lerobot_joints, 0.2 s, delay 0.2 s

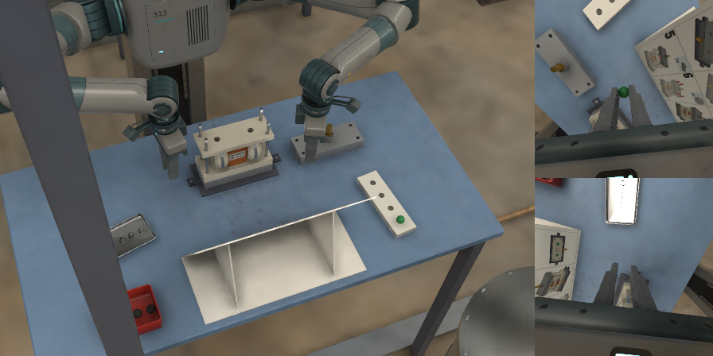R joints 117 38 -105 116 -69 83 -22, 519 -168 1054, -1 0 -100, -99 -10 1, 24. L joints 108 35 -95 101 104 -92 -51, 598 167 1057, 1 0 -100, 90 -44 1, 19. Torso joints 672. Base. Camera 1532 -394 2420, -53 26 -81, 39 92 3
{"right_j1.pos": 117.3, "right_j2.pos": 38.4, "right_j3.pos": -104.9, "right_j4.pos": 115.8, "right_j5.pos": -69.5, "right_j6.pos": 83.5, "right_j7.pos": -22.4, "right_grip.pos": 18, "left_j1.pos": 107.7, "left_j2.pos": 35.1, "left_j3.pos": -95.2, "left_j4.pos": 101.0, "left_j5.pos": 104.4, "left_j6.pos": -92.1, "left_j7.pos": -50.6, "left_grip.pos": 15, "t1.pos": 671.6, "forward.pos": 0.0, "left.pos": 0.0, "turn_left.pos": 0.0}

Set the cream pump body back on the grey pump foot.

{"right_j1.pos": 110.4, "right_j2.pos": 47.4, "right_j3.pos": -109.9, "right_j4.pos": 114.7, "right_j5.pos": -79.4, "right_j6.pos": 80.7, "right_j7.pos": -35.9, "right_grip.pos": 18, "left_j1.pos": 113.4, "left_j2.pos": 26.9, "left_j3.pos": -92.8, "left_j4.pos": 105.9, "left_j5.pos": 112.3, "left_j6.pos": -91.6, "left_j7.pos": -26.2, "left_grip.pos": 8, "t1.pos": 672.0, "forward.pos": -0.1, "left.pos": -0.2, "turn_left.pos": 0.0}
